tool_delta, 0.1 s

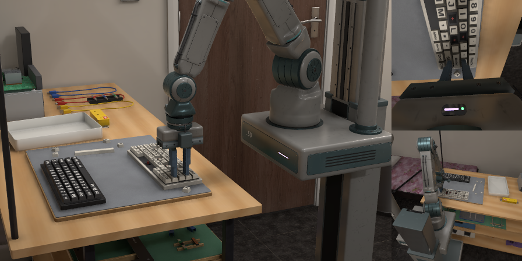R -42 596 1501, -1 100 0, 91 1 41, 23. Base. Camera 646, 0 31 95, 100 0 0

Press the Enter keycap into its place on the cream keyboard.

R502501496500500500508
